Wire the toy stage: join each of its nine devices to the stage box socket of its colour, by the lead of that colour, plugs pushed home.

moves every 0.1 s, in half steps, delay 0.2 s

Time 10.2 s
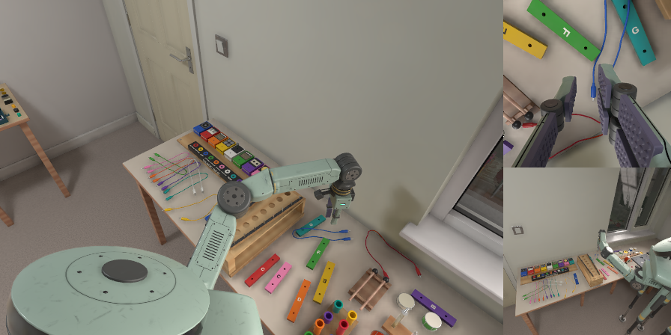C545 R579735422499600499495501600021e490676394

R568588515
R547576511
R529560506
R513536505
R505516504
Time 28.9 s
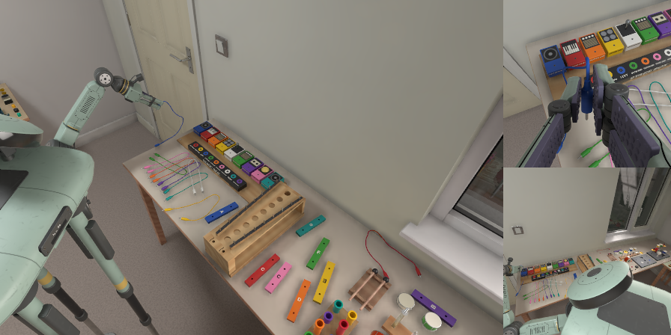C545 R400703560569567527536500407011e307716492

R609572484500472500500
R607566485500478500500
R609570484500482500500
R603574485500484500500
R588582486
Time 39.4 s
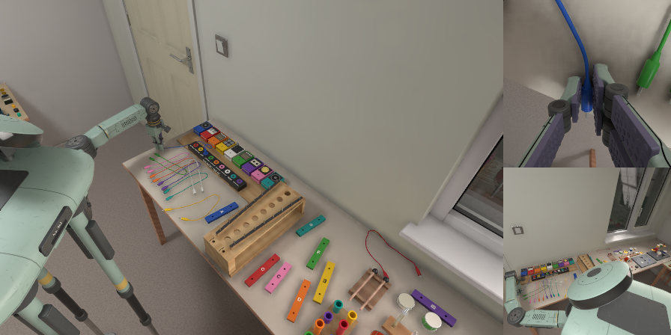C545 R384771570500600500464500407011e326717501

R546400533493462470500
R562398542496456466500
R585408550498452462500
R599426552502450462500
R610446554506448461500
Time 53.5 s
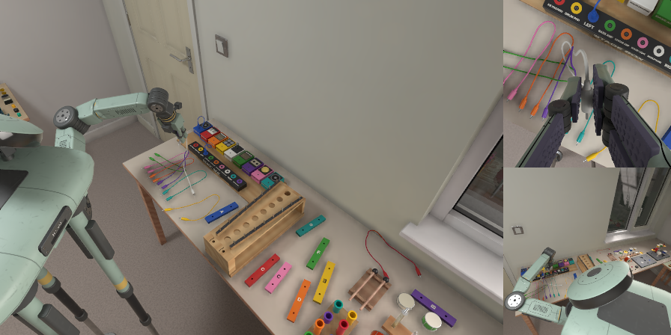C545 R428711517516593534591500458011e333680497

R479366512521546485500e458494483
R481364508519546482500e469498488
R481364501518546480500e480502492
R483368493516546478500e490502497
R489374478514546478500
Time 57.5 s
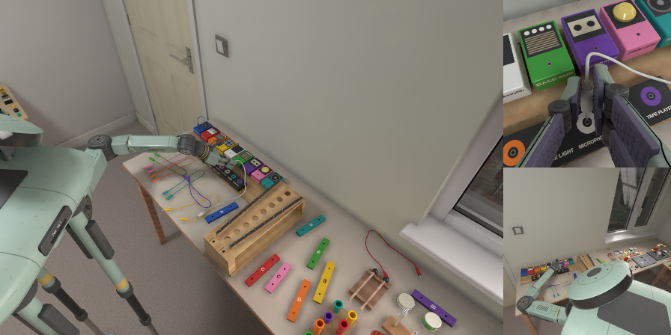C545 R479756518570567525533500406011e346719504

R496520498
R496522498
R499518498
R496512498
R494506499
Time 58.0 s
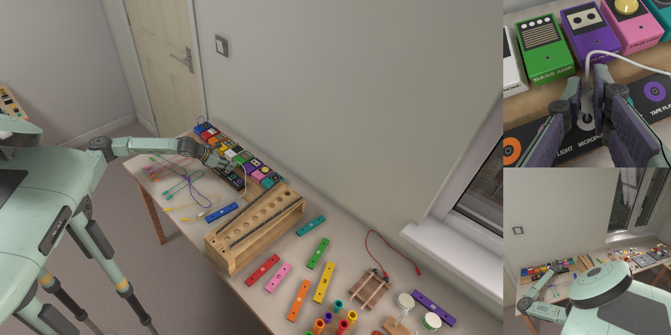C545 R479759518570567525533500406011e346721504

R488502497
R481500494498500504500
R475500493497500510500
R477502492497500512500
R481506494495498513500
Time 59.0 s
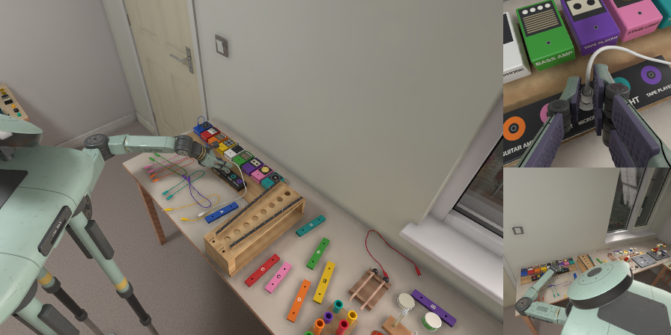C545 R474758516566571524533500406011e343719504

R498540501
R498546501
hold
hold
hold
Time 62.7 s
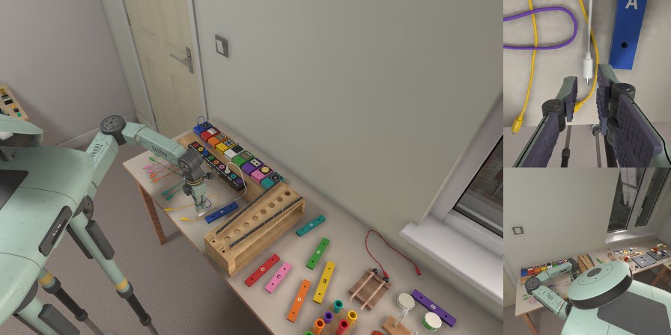C545 R448759458500600500562500422019e369695502

R513526511
R514538512
R510544510
R505542507
R501536502
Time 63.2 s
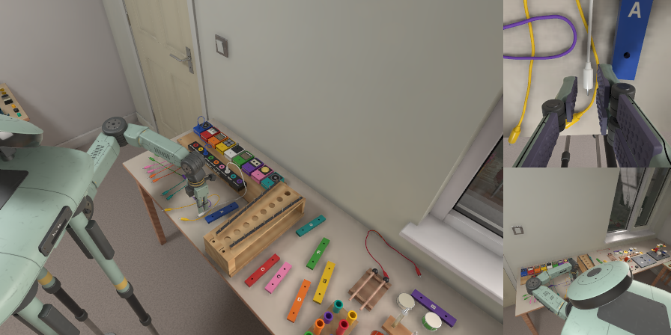C545 R450764460500600500562500421019e370697502

R500526500
R500518500
R500510500
hold
R500504500500500500488
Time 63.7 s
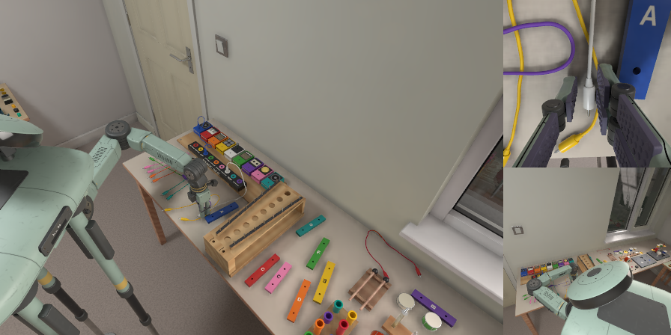C545 R451772461500600500562500421019e371701502

hold
hold
hold
hold
hold
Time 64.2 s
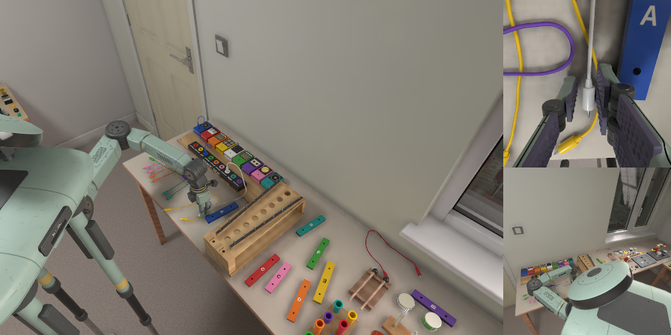C545 R451772461500600500562500421019e371701502

R500504503
hold
hold
hold
R500484503502500499500e494500502
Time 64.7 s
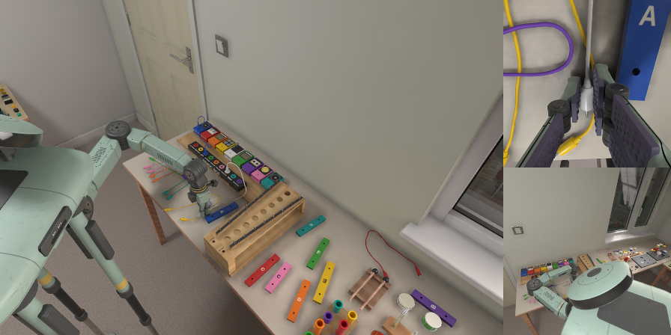C545 R451772461500600500562500421011e371701502

R500462507503498498500
R503436515505498494500
R507416524509500489500
R515404541513500483500
R520406559514498482500
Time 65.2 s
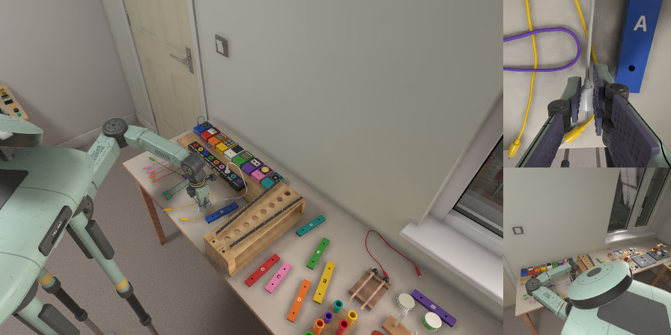C545 R452763463504600503562500422011e369698502

R531420581516498481500
R537436596516500481500
R541454606518500480500
R545464611516498478500
R547472614518498477500
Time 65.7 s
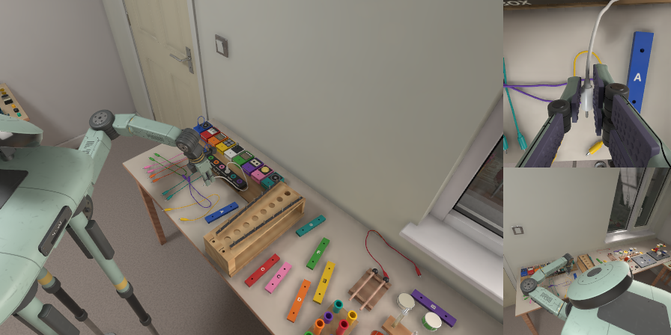C545 R459742482520597516563500422011e362688501

R545478615519498479500
R546484612519500479500
R546486612516500478500
R544492613516498478500
R543496615519498479500
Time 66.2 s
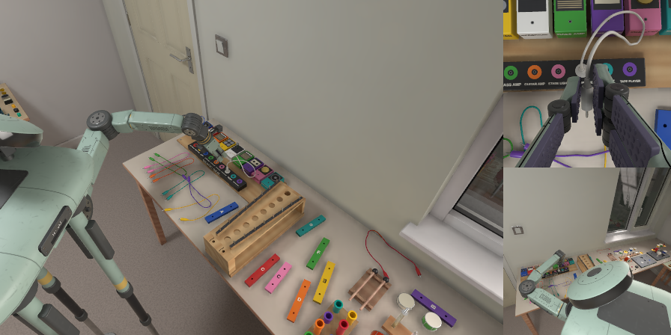C545 R471735512537588530563500423011e359689502

R540504611519498479500
R532514607518500480500
R520536594518500480500
R508554573514500482500
R502568548511498485500
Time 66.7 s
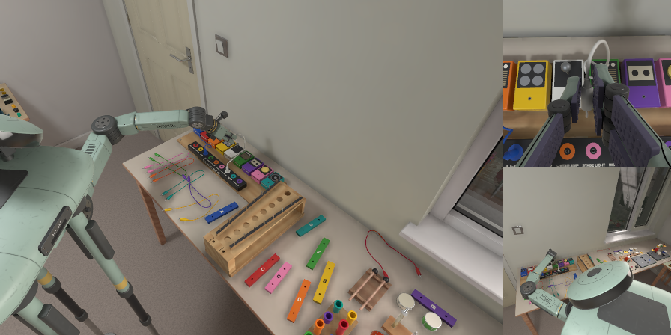C545 R480736541550575543564500423011e360696503

R499574530507500490500
R501566512
R501550504502500499500
R500526500
hold
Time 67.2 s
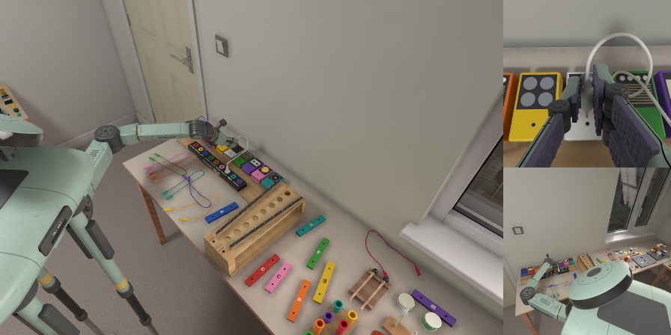C545 R481752551557567548565500424011e357708504

hold
R498512497
R497522495
R497524495
R498518497
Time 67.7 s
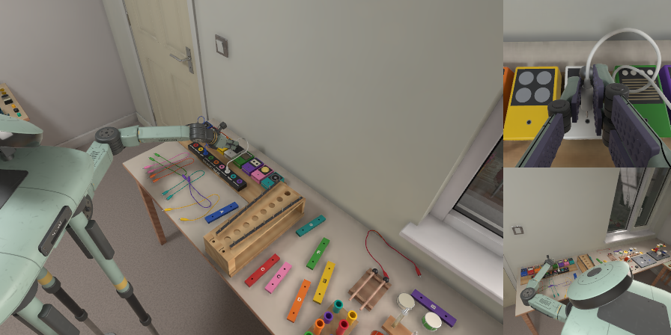C545 R480756550557567548565500424011e357710504

R495512496
R495506496
R490504493497500502500
R485500489496500505500
R481500484493500507500
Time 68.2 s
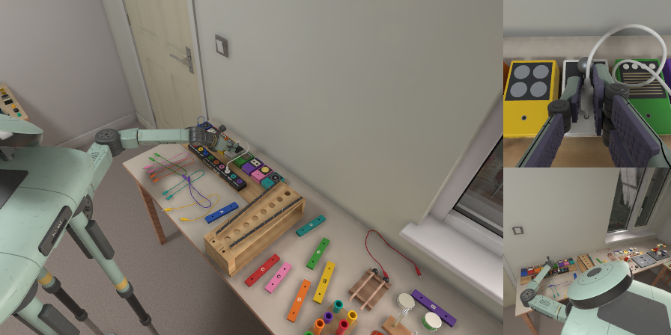C545 R480758549558566549565500424011e356713504

R482504486493500510500
R486508488491500511500
R489510491491498509500
R494514495
R497518500498500504500
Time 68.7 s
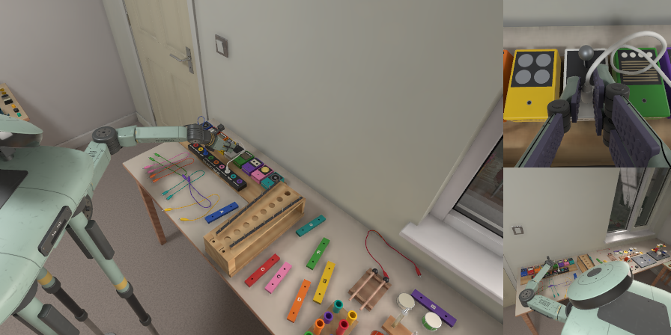C545 R477756547554571546565500424012e354710505

R500528500500500503500
R500534500
R500540500
R498544501
R498544501
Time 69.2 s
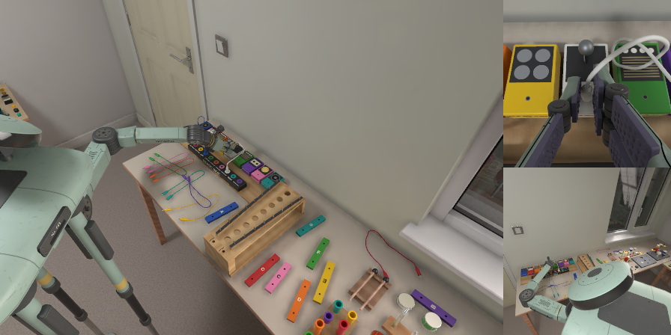C545 R476758546554570546565500424011e354711505

hold
hold
hold
R500522500
R500514500
R499508498
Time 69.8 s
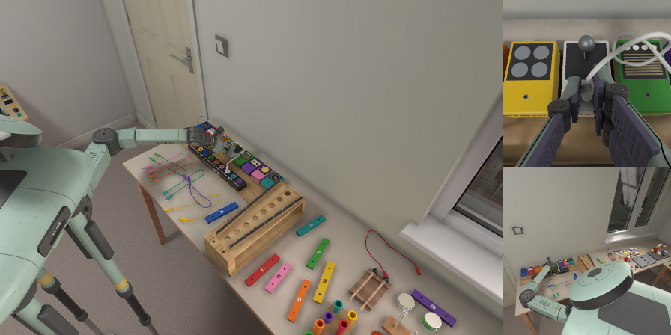C545 R476759546554570546565500424011e354712505

R499502498497500502511
hold
hold
hold
hold
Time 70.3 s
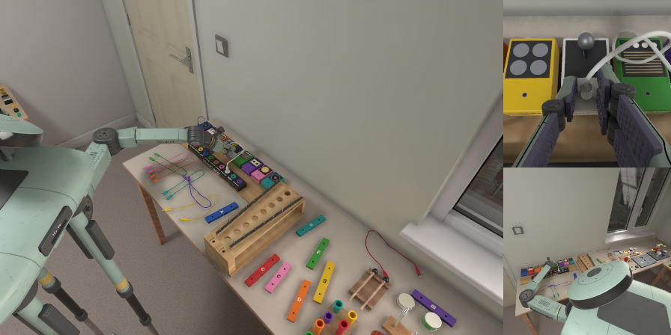C545 R476760546553572545565500424022e354711505

hold
R492484496
R485466489
R472446481498500501500
R461432476496500505500
R444420476495500506500
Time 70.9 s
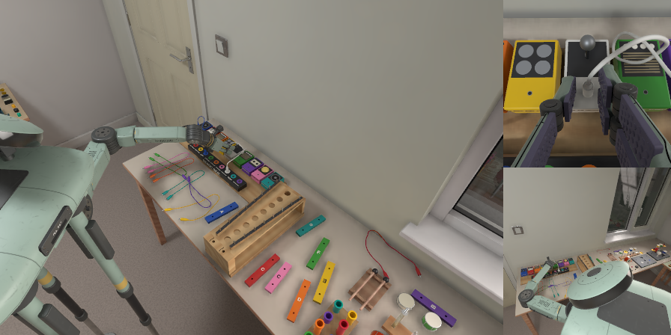C545 R474756545553572545565500424022e353709505

R430416474491500509540
R415416475491500511540
R414418476489500513540
R411422475489498513540
R408422475489498513540
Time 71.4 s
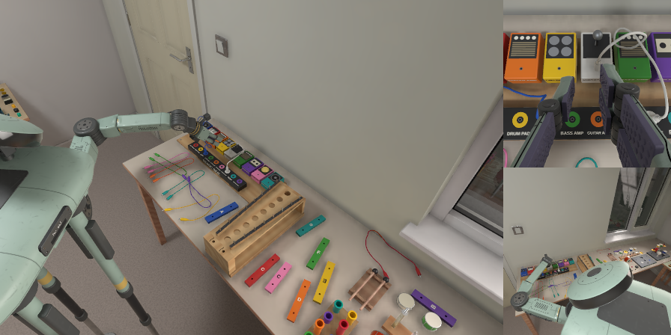C545 R459736539548577542565500424028e340697503

R404424475489500513540
R407432476488500511540
R412448477490500510540
R418462478491500509540
R433478482493500507540
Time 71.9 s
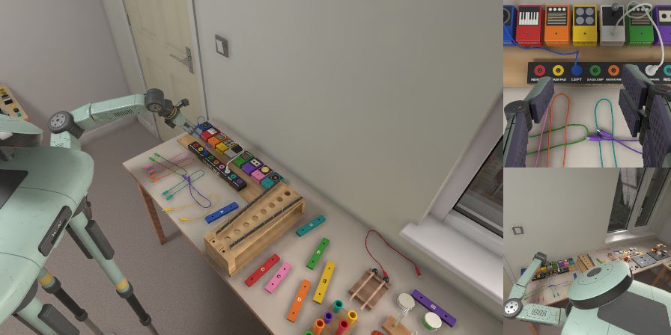C545 R435717533540585535566500425071e324685496

R451490486495498506500
R473496493
hold
hold
hold
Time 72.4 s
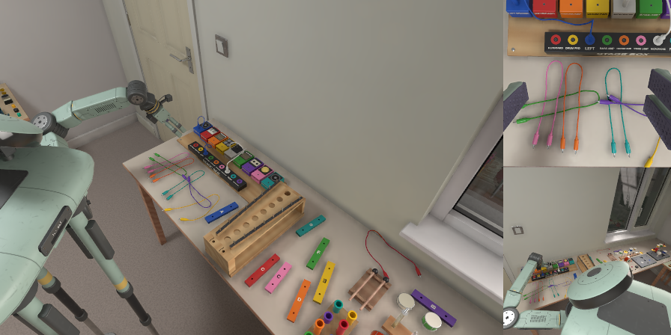C545 R420711528535588531566500425115e313682491

R502512496500512503460
R503528490496526505460
R503542488493540510460
R504550485492550513460
R506560481493562517460
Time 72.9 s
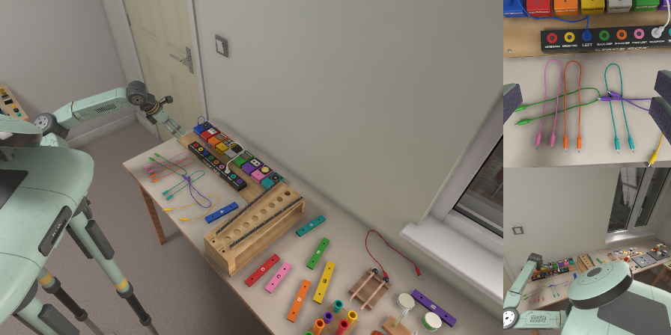C545 R420713527536589527560500420117e313684492

R504570478494568519460
R505572477495572521460
R505572479498572521460
R505572479501574522460
R503572480505572521460
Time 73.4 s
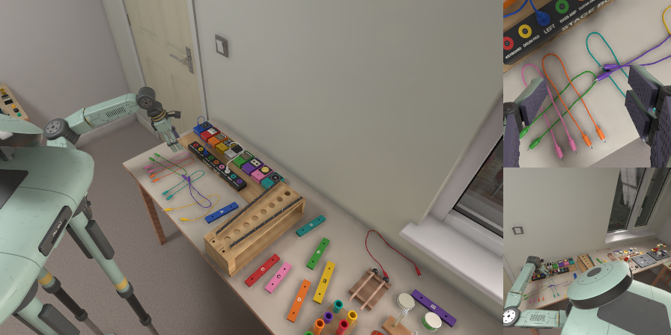C545 R421729522530595503509500400074e319694497

R503568480508572521466
R502568482510570520500
R504564485512566516500
R502556486511558512500
R502544489509546509500
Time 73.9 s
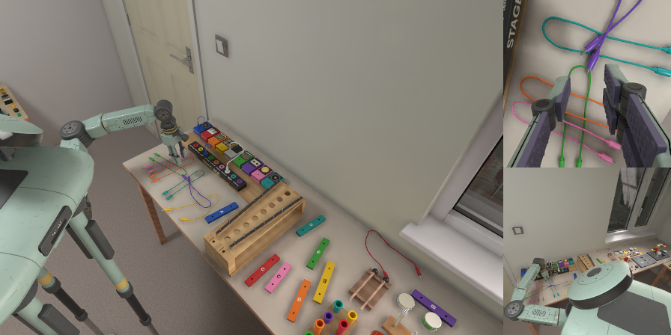C545 R422748517509599494446500416029e329700501

R501534492507532507500
R502518496505516504500
hold
R500500500
hold
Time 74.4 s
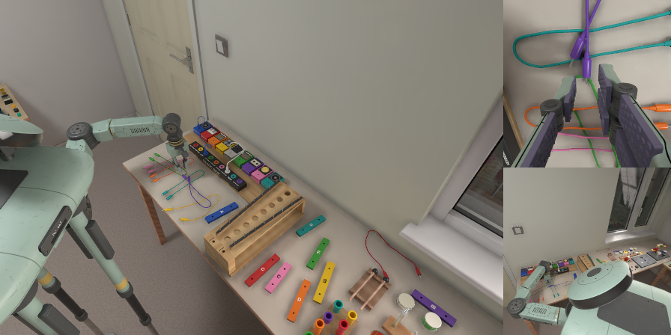C545 R422758515500600500420500440022e333703502

R498502501
R496512508e494512499
R490524514e493524500
R490536514e493526500
R493540510500502500500e494518499
R496542505
